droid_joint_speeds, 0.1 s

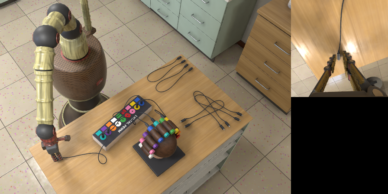R joints 57 30 33 74 -1 42 71, 381 -548 899, -1 -2 -100, 79 -61 1, 24. Torso joints 260. Base. Camera 1103 -831 2437, -30 46 -83, 82 58 2

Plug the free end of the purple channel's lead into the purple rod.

[0.02, 0.07, 0.04, -0.01, 0.06, -0.11, -0.02, 0.82, 0.000, 0.000, 0.000, 0.00]
